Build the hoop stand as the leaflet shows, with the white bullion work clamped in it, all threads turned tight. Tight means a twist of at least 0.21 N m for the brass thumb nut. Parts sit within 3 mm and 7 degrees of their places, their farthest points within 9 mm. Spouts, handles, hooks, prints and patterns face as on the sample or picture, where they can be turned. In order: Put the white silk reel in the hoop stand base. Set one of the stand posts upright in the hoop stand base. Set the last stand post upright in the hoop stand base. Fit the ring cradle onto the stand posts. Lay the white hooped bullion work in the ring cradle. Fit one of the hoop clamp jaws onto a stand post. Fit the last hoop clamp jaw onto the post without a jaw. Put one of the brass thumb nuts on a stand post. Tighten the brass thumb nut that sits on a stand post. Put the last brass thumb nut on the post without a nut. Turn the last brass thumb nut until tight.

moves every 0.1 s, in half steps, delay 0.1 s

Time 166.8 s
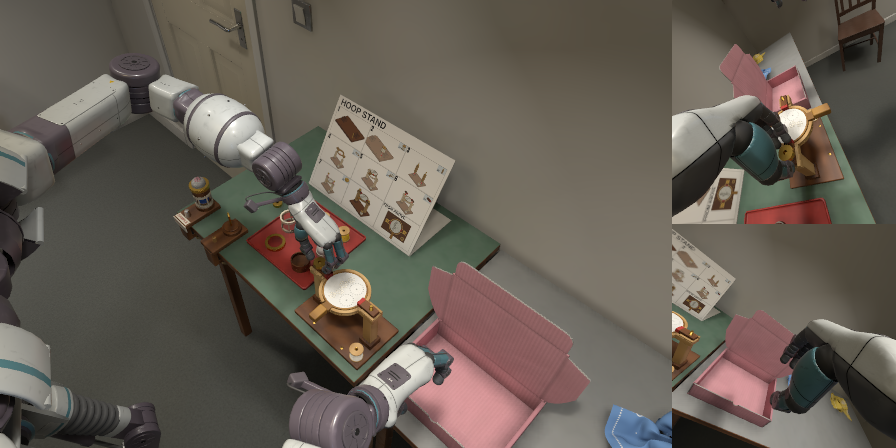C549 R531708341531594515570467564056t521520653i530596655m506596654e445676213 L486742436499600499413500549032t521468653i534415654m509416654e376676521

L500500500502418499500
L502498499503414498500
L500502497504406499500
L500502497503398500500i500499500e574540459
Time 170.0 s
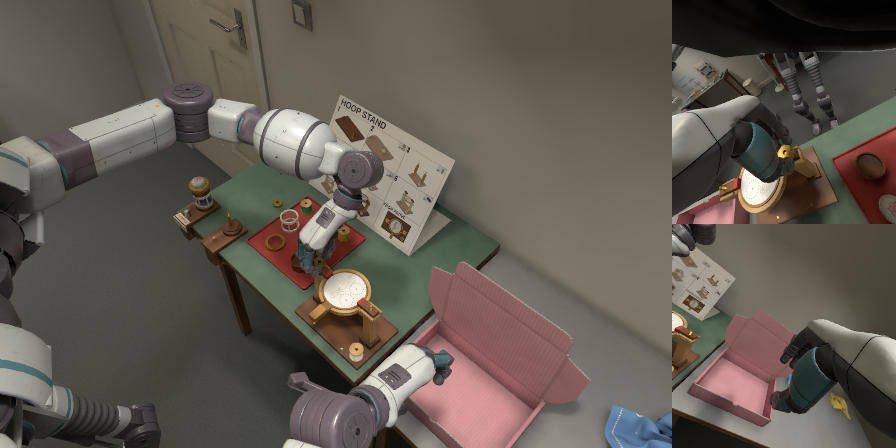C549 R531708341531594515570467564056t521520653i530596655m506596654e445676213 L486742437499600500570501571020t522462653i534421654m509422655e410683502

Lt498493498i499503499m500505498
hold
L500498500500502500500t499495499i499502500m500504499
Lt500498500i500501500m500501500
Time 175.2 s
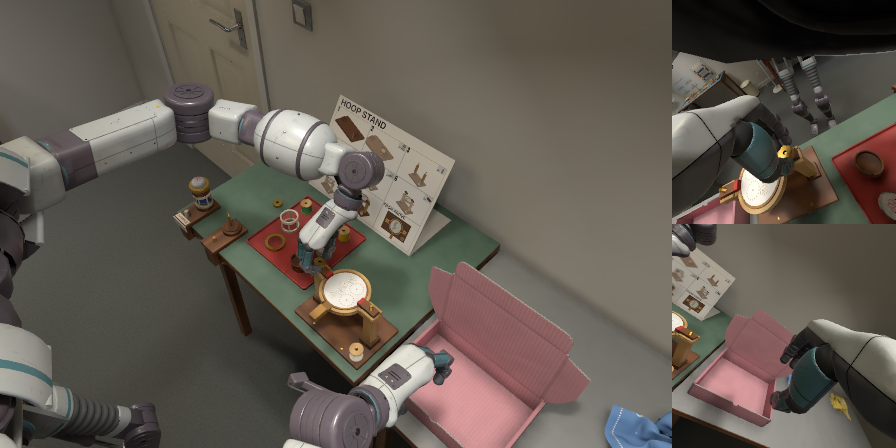C549 R531708341531594515570467564056t521520653i530596655m506596654e445676213 L486742437500600500571500570021t522463652i533421654m509421654e411683501

Lt499489497
Lt499491498i500505499m499504499
Lt500496499i500502499m500502499
Lt501500500i500499500m501500500
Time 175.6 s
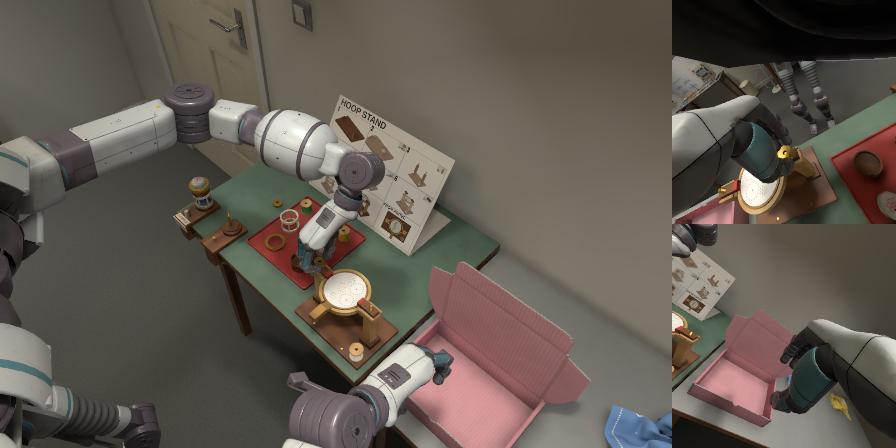C549 R531708341531594515570467564056t521520653i530596655m506596654e445676213 L486742437499600500571500571021t521463652i534421654m509421654e411683501

L500500500500486500500t501501500m500499500
L500500500500462500500m500499500
L498500501500432500500t500501500i500499500m500499500e445502540
L498500501500408500500t500502500i500497500m500498500
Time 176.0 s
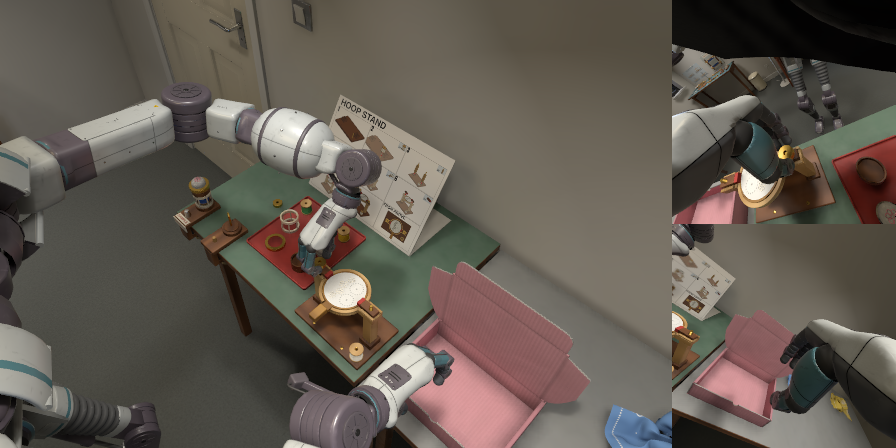C549 R531708341531594515570467564056t521520653i530596655m506596654e445676213 L486742437499600501558500581024t522464653i534420654m509420654e409684502

L497498502499392498500t500503500i500496500m500497500e405498560
L498500501499388498500
L498498501498396497500m500498500e403488551
L499500498498404497500m500498500
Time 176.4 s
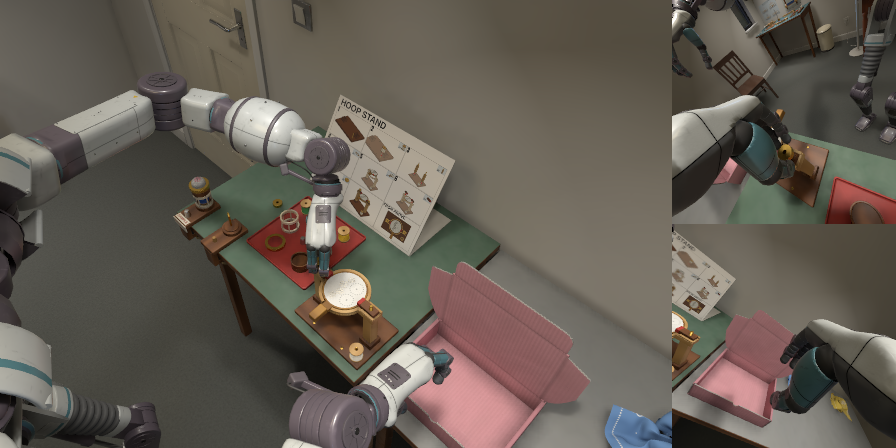C549 R531708341531594515570467564056t521520653i530596655m506596654e445676213 L486742437498600501490499599030t521467653i534416654m509417654e392683513

L499498498499412496500t500501500
L499500498498420497500
L500498500499426496500
L499500498500428497500e467506510
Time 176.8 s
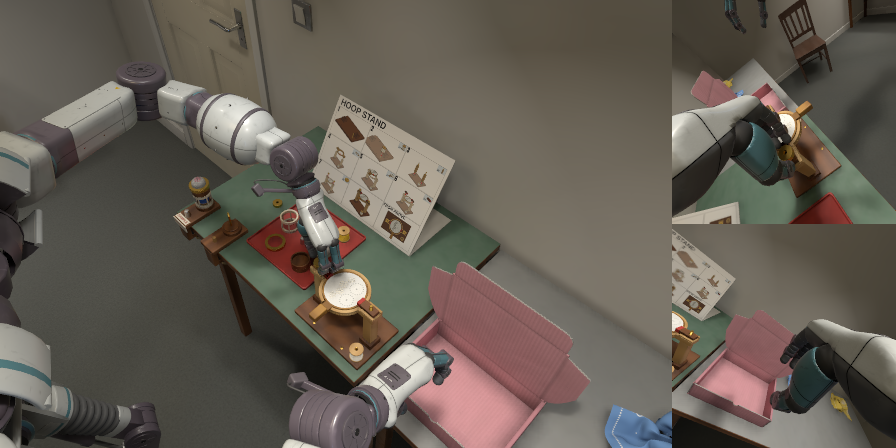C549 R531708341531594515570467564056t521520653i530596655m506596654e445676213 L486742437499600499436500577032t521468653i534416654m509415654e379680520

L499500496500426497500e473542501
L500500497500424497500e480578490
L500502500500420497500
L500500500502414499500
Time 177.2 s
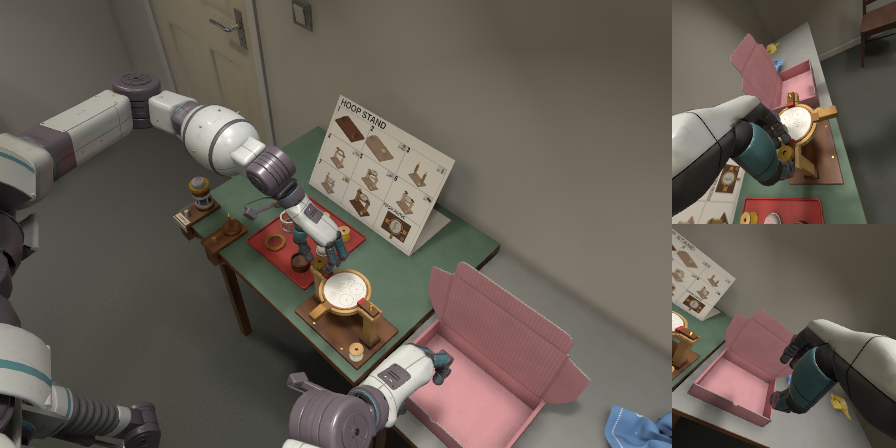C549 R531708341531594515570467564056t521520653i530596655m506596654e445676213 L486742437500600499407500536032t521468653i534416654m509415654e373687520

L503496498502410499500
L502500496503402500500
L503500498504396499500i500501500m500501500
L503500498504408499500t500497500i500504500m500505500
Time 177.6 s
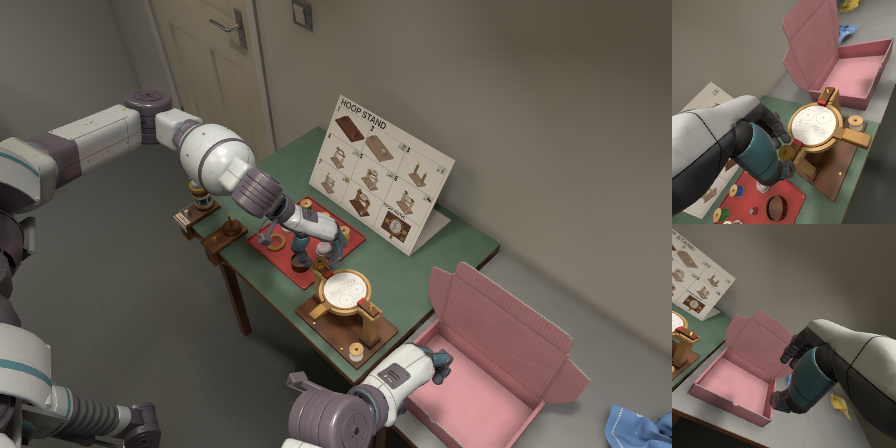C549 R531708341531594515570467564056t521520653i530596655m506596654e445676213 L486742437500600498404499472032t521468653i534416654m509415654e379696516

L503498498504430499500
L500500500504458499500i500505500m500505500
Lt500501500i500499500m499500500
L498500501503514500500t501496499i500501499m500501499
